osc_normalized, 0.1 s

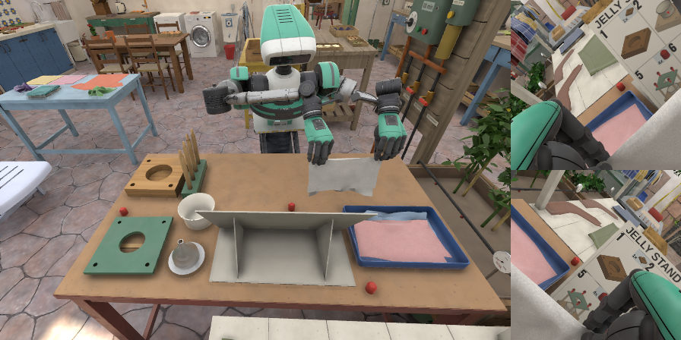R 602 48 219, 13 2 -99, 98 16 14, 0, tips 15 37 125, 21 50 125, 4 51 127, -13 47 122, -28 49 109. L 603 235 218, 14 -2 -99, -97 19 -14, 0, tips 17 -34 124, 21 -48 125, 5 -46 126, -12 -47 122, -28 -49 110. Base. Camera 1208 -191 696, -77 3 -63, 7 100 -3

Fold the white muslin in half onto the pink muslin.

[0.000, 0.000, 0.000, 0.000, 0.000, 0.000, 1.00, 0.000, 0.000, 0.000, 0.000, 0.000, 0.000, 0.000, 0.000, 0.000, 0.000, 0.000, 0.000, 0.000, 0.000, 0.000, 0.000, 0.000, 0.000, 0.000, 0.000, 0.000, 1.00, 0.000, 0.000, 0.000, 0.000, 0.000, 0.000, 0.000, 0.000, 0.000, 0.000, 0.000, 0.000, 0.000, 0.000, 0.000, 0.038, 0.056, -0.057]
